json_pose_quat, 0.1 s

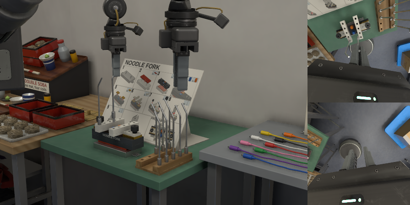R 440 -401 351, -1 0 -100, -17 -99 0, 28. L 442 145 280, 0 0 -100, -4 -100 0, 4. Base. Camera 65 -1295 549, 32 92 -24, 94 -33 0
{"right": {"position": [0.440, -0.401, 0.351], "rotation": [0.001, -0.996, 0.086, 0.003], "gripper": 0.028}, "left": {"position": [0.442, 0.145, 0.280], "rotation": [0.002, 1.000, -0.022, 0.001], "gripper": 0.004}, "base": [0.000, 0.000, 0.000]}

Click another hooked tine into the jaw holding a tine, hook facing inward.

{"right": {"position": [0.440, -0.402, 0.351]}, "left": {"position": [0.430, 0.168, 0.286], "rotation": [-0.002, 0.978, -0.208, 0.002], "gripper": 0.000}}
